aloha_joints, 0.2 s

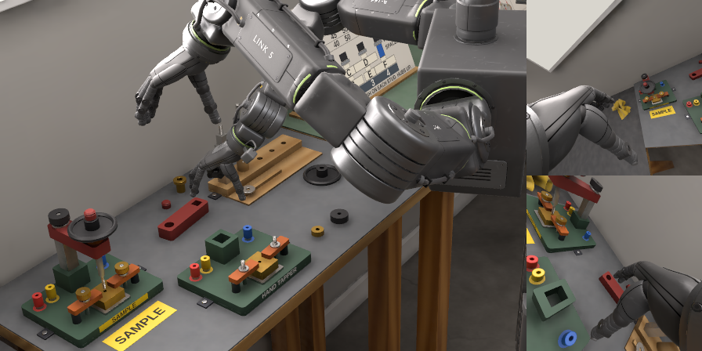R joints 95 24 -117 106 44 -65 101, 534 -45 118, 3 1 -100, 100 -1 3, 81, tips 12 -11 103, 20 89 104, 6 89 106, -8 34 55, -18 33 50. L joints 164 68 -129 113 101 -81 40, 441 311 471, 0 0 -100, -100 0 0, 81, tips 13 10 103, 18 -89 104, 3 -90 105, -11 -90 102, -24 -88 86. Torso joints 798. Base. Camera 3 1350 1010, 26 -83 -50, -96 -26 -7
[2.870, 1.180, -2.257, 1.972, 1.759, -1.414, 0.697, 1.00, 0.013, 0.010, 0.103, 0.018, -0.089, 0.104, 0.003, -0.090, 0.105, -0.011, -0.090, 0.102, -0.024, -0.088, 0.086, 1.652, 0.426, -2.042, 1.849, 0.768, -1.139, 1.759, 1.00, 0.012, -0.011, 0.103, 0.020, 0.089, 0.104, 0.006, 0.089, 0.106, -0.008, 0.034, 0.055, -0.018, 0.033, 0.050, 0.798, 0.000, 0.000, 0.000]

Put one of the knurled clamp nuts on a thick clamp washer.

[2.871, 1.179, -2.256, 1.973, 1.760, -1.415, 0.699, 1.00, 0.013, 0.010, 0.103, 0.018, -0.089, 0.104, 0.003, -0.090, 0.105, -0.011, -0.090, 0.102, -0.024, -0.088, 0.086, 1.648, 0.505, -2.054, 1.917, 0.740, -1.191, 1.822, 0.81, 0.012, 0.004, 0.104, 0.020, 0.077, 0.105, 0.006, 0.080, 0.105, -0.008, 0.034, 0.055, -0.018, 0.033, 0.050, 0.798, 0.000, 0.000, 0.000]
